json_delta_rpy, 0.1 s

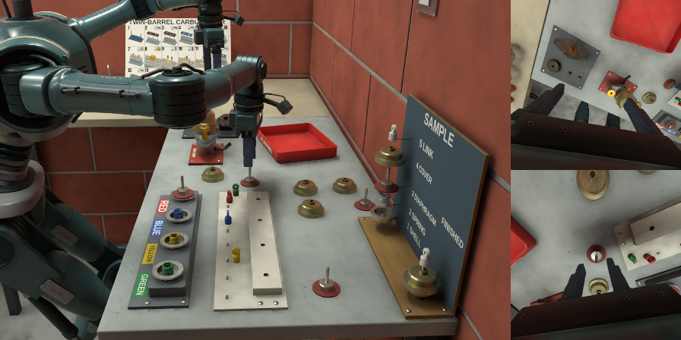R 483 -186 66, 1 1 -100, -42 -91 -1, 39. L 466 120 205, 0 0 -100, 0 -100 0, 110. Base. Camera 186 -1189 504, 27 87 -41, 96 -29 0

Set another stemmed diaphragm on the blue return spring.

{"right": {"position": {"x": 0.2, "y": 0.0, "z": -7.0}, "rotation": {"roll": 0.4, "pitch": 0.3, "yaw": -0.5}}}
